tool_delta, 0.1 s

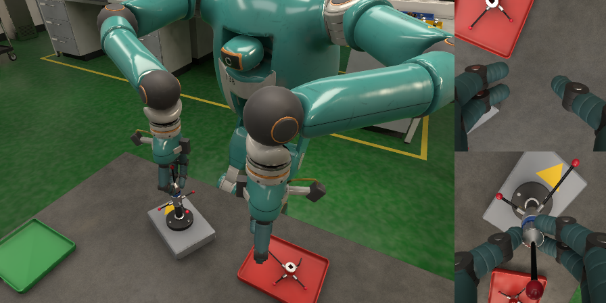R -124 460 499, 0 100 0, 24 0 97, 9, tips 0 -14 145, 12 12 146, -12 13 146. L 53 410 311, 0 100 -1, -13 -1 -99, 39, tips 0 29 146, 12 -28 147, -12 -27 146. Base. Camera 613, 0 59 81, 100 1 0

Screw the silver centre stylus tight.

R500501500500500556491t500515493i500489496m500488496 L500499500500500500501t500500500i500500500m500500500 B500500500
